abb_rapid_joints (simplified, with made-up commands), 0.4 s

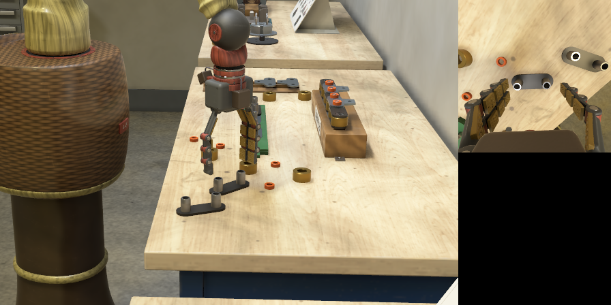R joints 30 29 32 86 2 33 4, 547 -290 65, 1 1 -100, -57 -82 -1, 97. Torso joints 328. Base. Camera 891 -1743 623, -22 92 -34, 97 23 1
MoveAbsJ [29.7,29.0,31.7,85.8,1.6,33.2,4.0], v10, fine, tool0;
g_MoveTo 97.4;
Set_torso [328.0];
Set_base [0.0,0.0,0.0];

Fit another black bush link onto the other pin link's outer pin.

MoveAbsJ [29.7,29.6,32.0,85.4,0.7,32.3,5.2], v20, fine, tool0;
Set_base [0.1,0.0,0.0];
